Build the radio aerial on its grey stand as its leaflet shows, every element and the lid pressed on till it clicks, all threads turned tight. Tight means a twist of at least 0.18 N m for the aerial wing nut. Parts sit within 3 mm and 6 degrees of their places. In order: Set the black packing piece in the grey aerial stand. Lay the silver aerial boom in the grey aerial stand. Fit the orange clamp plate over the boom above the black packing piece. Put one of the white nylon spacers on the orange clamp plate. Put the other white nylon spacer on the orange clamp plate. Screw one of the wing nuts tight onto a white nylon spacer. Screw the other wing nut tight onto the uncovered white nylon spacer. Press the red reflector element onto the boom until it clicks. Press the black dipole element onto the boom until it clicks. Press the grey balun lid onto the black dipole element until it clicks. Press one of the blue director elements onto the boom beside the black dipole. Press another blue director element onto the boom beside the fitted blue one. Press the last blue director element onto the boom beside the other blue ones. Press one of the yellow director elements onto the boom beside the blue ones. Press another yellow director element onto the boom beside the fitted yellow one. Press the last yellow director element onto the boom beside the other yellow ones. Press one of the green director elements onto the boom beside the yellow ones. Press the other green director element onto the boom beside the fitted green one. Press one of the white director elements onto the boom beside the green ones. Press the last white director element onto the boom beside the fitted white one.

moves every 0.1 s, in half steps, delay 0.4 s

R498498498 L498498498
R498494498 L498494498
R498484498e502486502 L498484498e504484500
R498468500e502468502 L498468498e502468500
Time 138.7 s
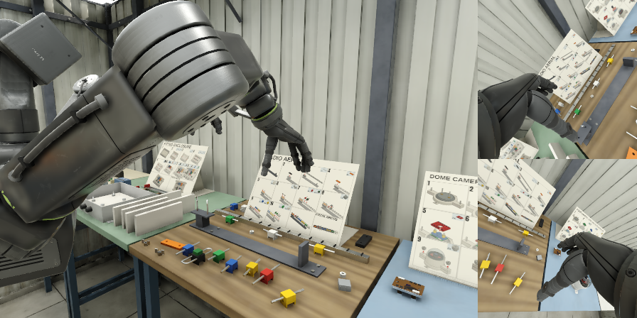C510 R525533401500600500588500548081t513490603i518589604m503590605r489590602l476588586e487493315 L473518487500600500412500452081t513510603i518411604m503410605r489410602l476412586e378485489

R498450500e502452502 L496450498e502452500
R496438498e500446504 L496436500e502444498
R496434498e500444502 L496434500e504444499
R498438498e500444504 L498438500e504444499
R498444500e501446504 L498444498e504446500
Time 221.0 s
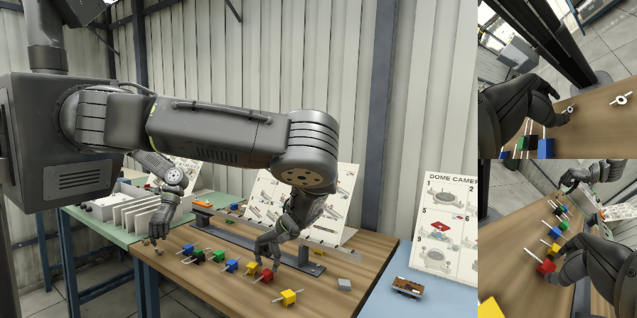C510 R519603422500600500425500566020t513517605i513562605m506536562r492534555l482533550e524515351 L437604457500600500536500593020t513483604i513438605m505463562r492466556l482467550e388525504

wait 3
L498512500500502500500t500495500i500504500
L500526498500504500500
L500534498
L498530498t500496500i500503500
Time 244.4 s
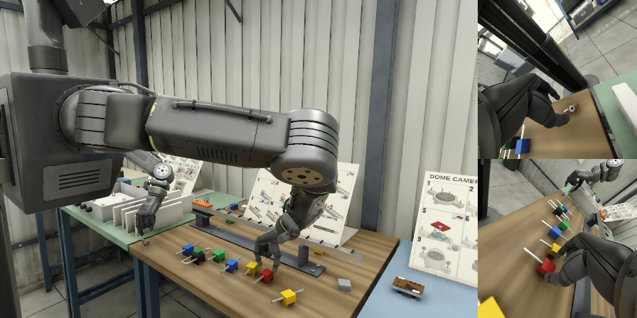C510 R519603422500600500425500566020t513517605i513562605m506536562r492534555l482533550e524515351 L420602473501600500541500591019t512483604i513438606m506464562r492466555l482467550e372519508

hold
hold
hold
hold
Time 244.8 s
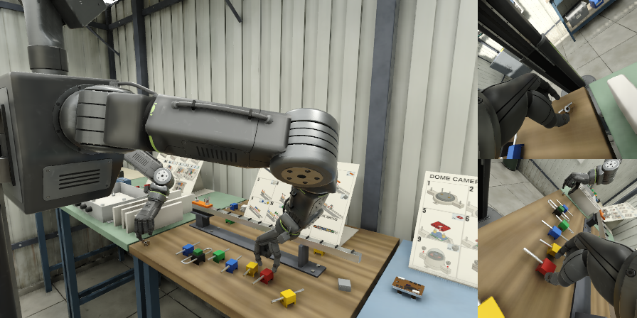C510 R519603422500600500425500566020t513517605i513562605m506536562r492534555l482533550e524515351 L420605473500600500542500591019t512483604i513438606m506464562r492466555l482467550e373520507

L498512498t500496500i500505500
L498524498t500495500i500506500
L499532496i500506500
L498530498500500500500t500496500i500506500
L498520498t500496500i500506500
Lt500496500i500506500
Lt500496500i501506500
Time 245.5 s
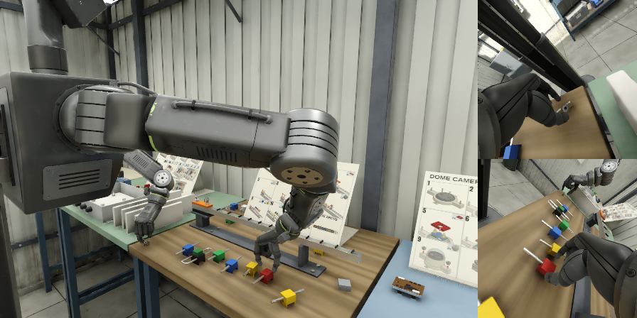C510 R519603422500600500425500566020t513517605i513562605m506536562r492534555l482533550e524515351 L420609473500600500542500591013t512479604i513443606m506464562r492466555l482467550e374522507

Lt500496500i501506500
Lt500499500
Lt501496499i501506498m500500499l500500499
Lm500500498r499500498l500500498
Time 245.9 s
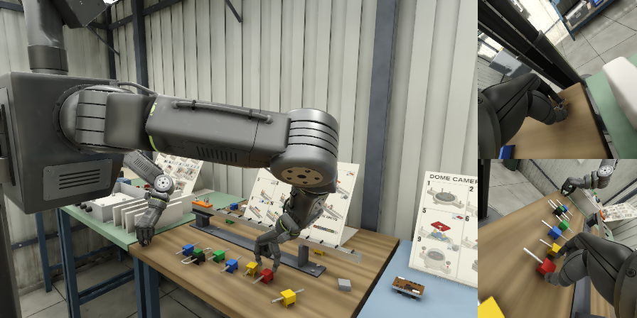C510 R519603422500600500425500566020t513517605i513562605m506536562r492534555l482533550e524515351 L420611473500600500542500591006t512475604i513450606m506464562r492466555l482467550e375524506

Lt501492498i501506498m500500497
Lr500500498l501500498
L498496500
L500480500m500500498r500499498l501499498
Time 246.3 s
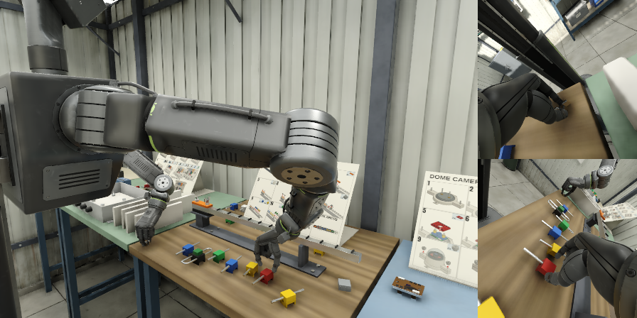C510 R519603422500600500425500566020t513517605i513562605m506536562r492534555l482533550e524515351 L420611473500600500542500591005t513475605i514453606m506464561r492466555l482467549e375524507

L503460504500496500500e497478506
L519444523500482500500e489464509
L535436543500468500500
L556430565500452500500
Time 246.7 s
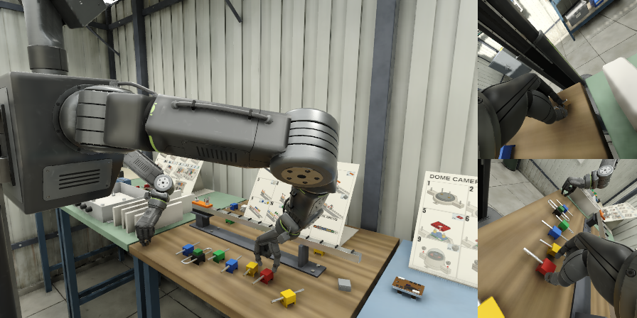C510 R519603422500600500425500566020t513517605i513562605m506536562r492534555l482533550e524515351 L420610473500600500542500591004t513474604i514452606m506464559r492466552l483467547e374524507

L570426581500440500500
L577424590500432500500e501472504
L581422593500430500500e510472503
L581422593500430498500e518470504
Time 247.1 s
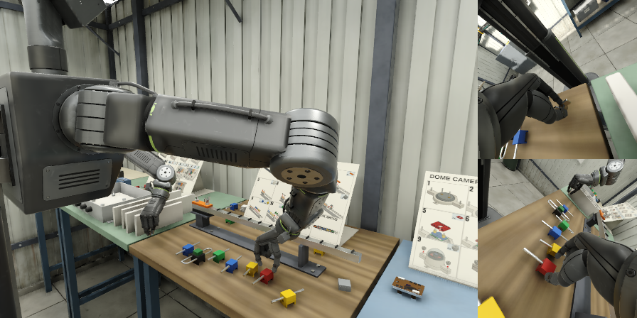C510 R519603422500600500425500566020t513517605i513562605m506536562r492534555l482533550e524515351 L426600479500600500527500596004t513474604i514452606m506464558r492466551l482466546e372518508

L581420593500430498500
L579422591500432498500
L574426586502436500500
L565440575502444500500e534480498
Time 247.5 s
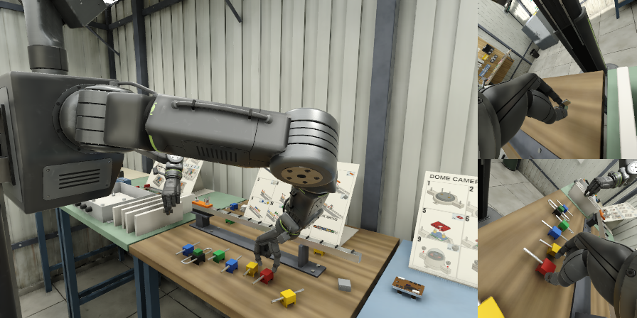C510 R519603422500600500425500566020t513517605i513562605m506536562r492534555l482533550e524515351 L440587495499600500486500599004t513474604i514452606m506464558r492466551l482466546e373513509

L553454561502454498500e532482498
L535480541502468498500
L520502521502482498500
L505512507
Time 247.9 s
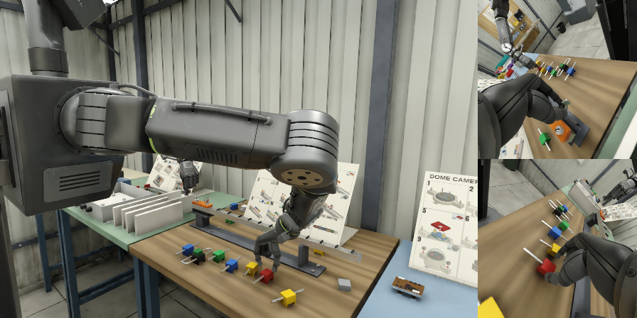C510 R519603422500600500425500566020t513517605i513562605m506536562r492534555l482533550e524515351 L453574510499600500449500586004t513474604i514452606m506464558r492466551l482466546e377509509

L500508502500498500500
hold
L498500498500500500500
hold
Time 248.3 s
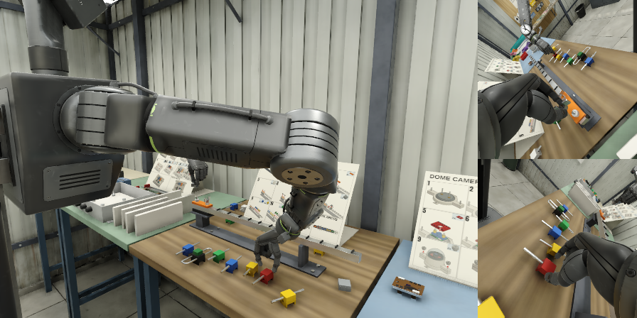C510 R519603422500600500425500566020t513517605i513562605m506536562r492534555l482533550e524515351 L459573516500600500437500578004t513474604i514452606m506464558r492466551l482466546e380508508

hold
hold
L498512500
L500524500498500498500
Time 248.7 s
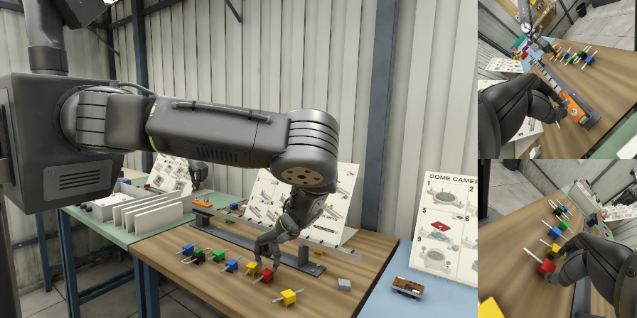C510 R519603422500600500425500566020t513517605i513562605m506536562r492534555l482533550e524515351 L459573516500600500437500578004t513474604i514452606m506464558r492466551l482466546e381509508

L502534498496500498500
L502534498
L500530498
L498524500498500500500
L498518500
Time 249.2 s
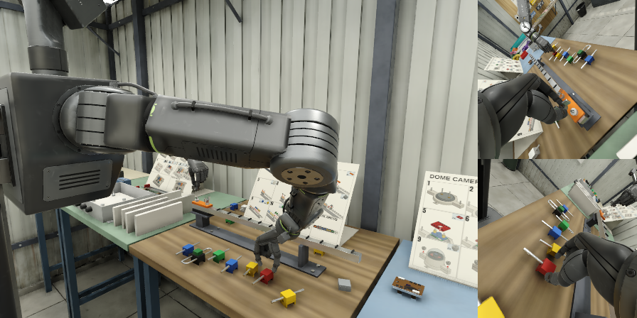C510 R519603422500600500425500566020t513517605i513562605m506536562r492534555l482533550e524515351 L459576516500600500437500578004t513474604i514452606m506464558r492466551l482466546e381511508

L498512500
L498508498
hold
hold
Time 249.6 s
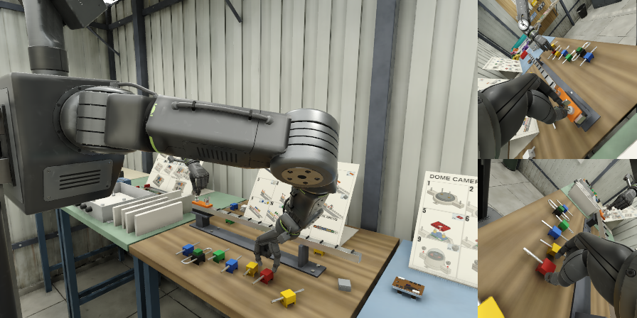C510 R519603422500600500425500566020t513517605i513562605m506536562r492534555l482533550e524515351 L459581516501600498437502578004t513474604i514452606m506464558r492466551l482466546e383514507

hold
L496500498
L496504498
Lt502494499i501507498
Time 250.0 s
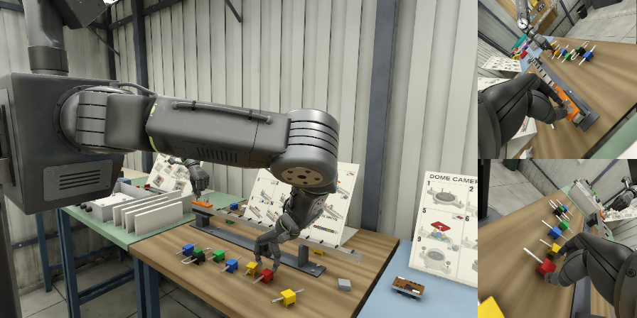C510 R519603422500600500425500566020t513517605i513562605m506536562r492534555l482533550e524515351 L459582516501600498437502578004t513474604i514452606m506464558r492466551l482466546e383515507

hold
hold
hold
Lt501497499i500503499
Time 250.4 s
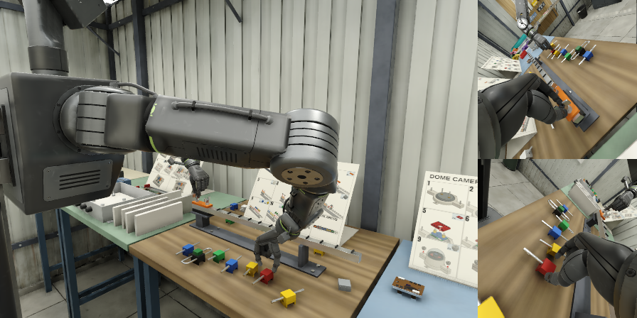C510 R519603422500600500425500566020t513517605i513562605m506536562r492534555l482533550e524515351 L459583516501600498437502578004t512474604i514452606m506464558r492466551l482466546e383515507

Lt500499500i500499500
Lt500501500
Lt500502500i500498500
Lt500502500i500498500
Lt500503500i499497500
Lt500507500i499490500m500500502r500500502l500500501
L498498500t500512499i499486499r500501502l500501502
Lt500509499m500501503r500501503
Lt500504500m500500502r500500502l500501502
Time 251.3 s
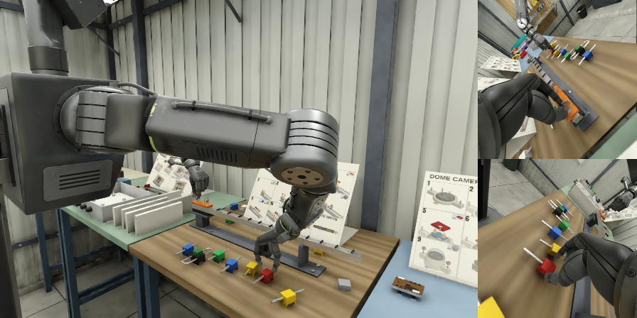C510 R519603422500600500425500566020t513517605i513562605m506536562r492534555l482533550e524515351 L459583516501600498437502578007t513477605i513450606m506464558r492466551l482466546e383515507

Lm500500502r500500502
Lt500499500l500500501
L496496500502500500500m500500501l500500501
L492492503
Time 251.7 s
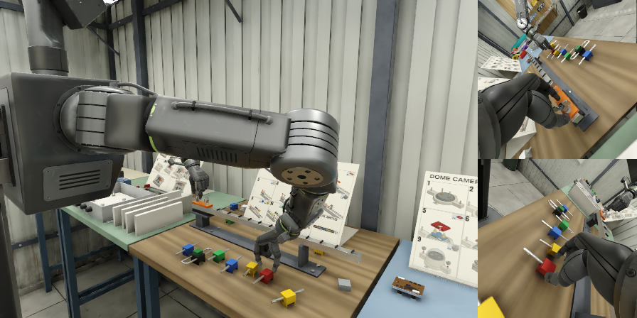C510 R519603422500600500425500566020t513517605i513562605m506536562r492534555l482533550e524515351 L459583516501600498437502578024t513487604i512437605m506464560r492467554l482467548e383515507

L489490505504500500500
L487488506
L482490502e492486503
L474494497502500500500
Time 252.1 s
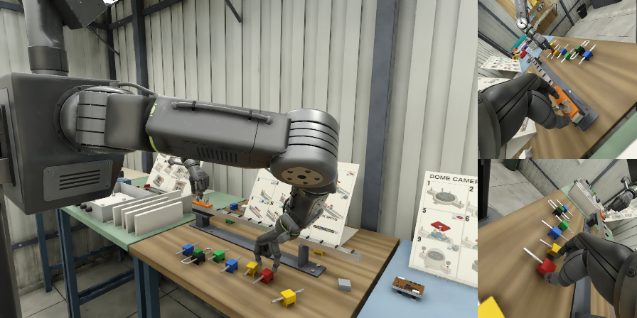C510 R519603422500600500425500566020t513517605i513562605m506536562r492534555l482533550e524515351 L459583516501600498437502578024t513486604i512436605m506464562r492466555l482467550e383515507

L466496496
L464498500
L464498512
L471500523
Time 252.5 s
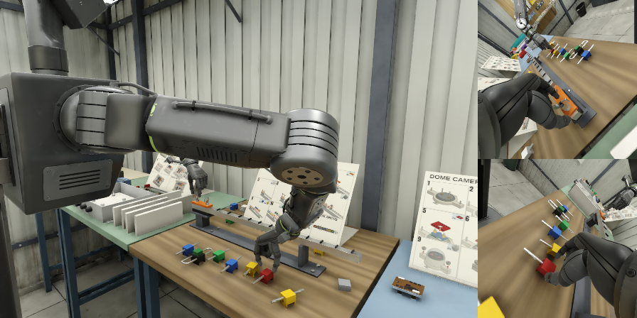C510 R519603422500600500425500566020t513517605i513562605m506536562r492534555l482533550e524515351 L456581517500600500437500578024t513486604i512436605m506464562r492466555l482467550e380513508

L482500530
L494500535
L508498533i501504500
L521498529i501505500
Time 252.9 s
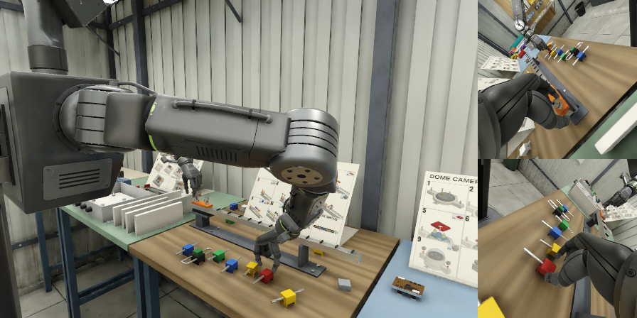C510 R519603422500600500425500566020t513517605i513562605m506536562r492534555l482533550e524515351 L451581519501600500437500578025t513486604i512433605m506464562r492466555l482467550e375512509

L528500518i500506500
L535500506
L535500492
L531498480i499499500
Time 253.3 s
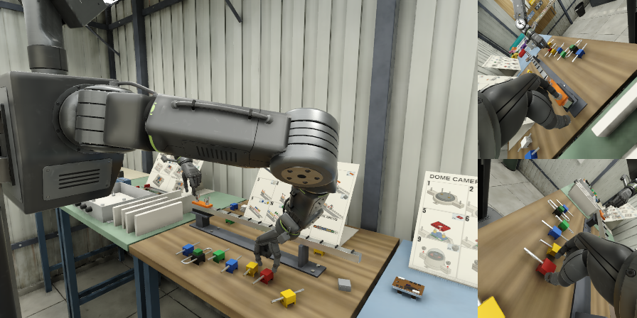C510 R519603422500600500425500566020t513517605i513562605m506536562r492534555l482533550e524515351 L452581524500600500437500578025t513486604i514434605m506464562r492466555l482467550e379514508

L520498470i499497500
L509498463i499495500e500490504
L495500461i499494500
L482500464i499493500
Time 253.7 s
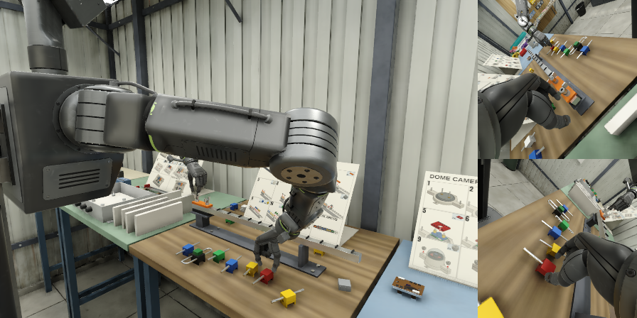C510 R519603422500600500425500566020t513517605i513562605m506536562r492534555l482533550e524515351 L457581524500600500437500578021t513486604i513441605m506464562r492466555l482467550e385515507

L471498472i499493500
L464498483i500495501
L460498497
L463500509
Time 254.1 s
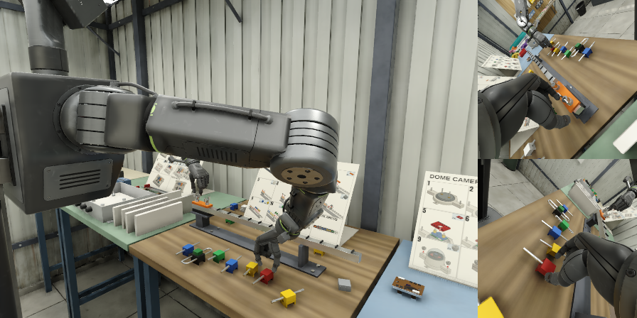C510 R519603422500600500425500566020t513517605i513562605m506536562r492534555l482533550e524515351 L458581519500600500437500578023t513486604i512437605m506464562r492466555l482467550e382513508

L469500520i501502500
L480500530i502504500
L492500535i502506500
L506500535i501507500
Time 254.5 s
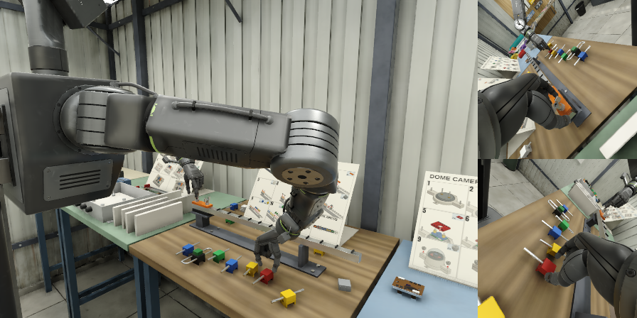C510 R519603422500600500425500566020t513517605i513562605m506536562r492534555l482533550e524515351 L452581517501600500437500578027t513486604i511430606m506464562r492466555l482467550e376512509

L518500531i500508500
L528500522i500508499
L533500508i499506499
L537498495
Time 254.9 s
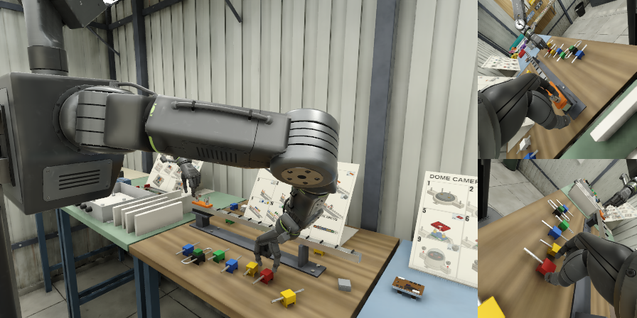C510 R519603422500600500425500566020t513517605i513562605m506536562r492534555l482533550e524515351 L451581523500600500437500578027t512486604i513430606m506464562r492466555l482467550e377514508

L532498482e529498494
L524498471i499498500e516492498
L511498463i499495500
L497500459i499494501
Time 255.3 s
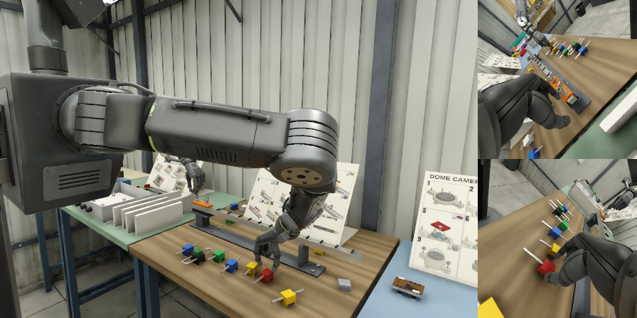C510 R519603422500600500425500566020t513517605i513562605m506536562r492534555l482533550e524515351 L456582525500600500437500578021t512486604i513441605m506464562r492466555l482467550e384515507

L484500464i499492501
L471500470i499492501
L464498481
L460498495i501496500
